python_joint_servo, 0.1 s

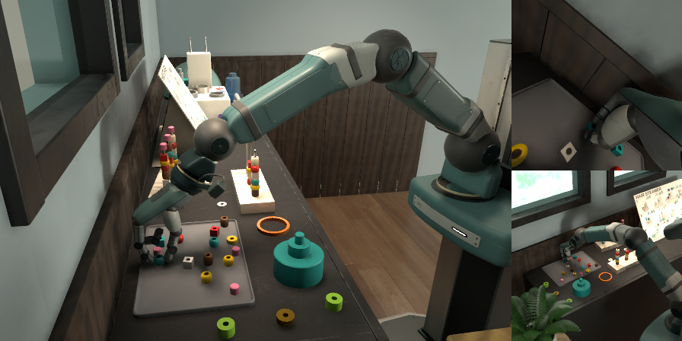R joints -2 45 72 25 10, 777 40 20, 1 10 -99, 99 -11 0, 6, tips 15 32 124, 15 62 125, 6 44 74. Torso joints 477. Base. Camera 802 690 454, -28 -88 -39, -95 31 0
arm.servo_j([-0.028, 0.788, 1.255, 0.444, 0.174])
arm.gripper.move(0.006)
arm.move_thumb(0.015, 0.032, 0.124)
arm.move_index(0.015, 0.062, 0.125)
arm.move_middle(0.006, 0.044, 0.074)
torso.move(0.477)
base.move(0.000, 0.000, 0.000)

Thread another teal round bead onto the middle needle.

arm.servo_j([-0.026, 0.780, 1.252, 0.454, 0.172])
arm.gripper.move(0.000)
arm.move_thumb(0.016, 0.043, 0.122)
arm.move_index(0.018, 0.052, 0.122)
arm.move_middle(0.006, 0.044, 0.071)
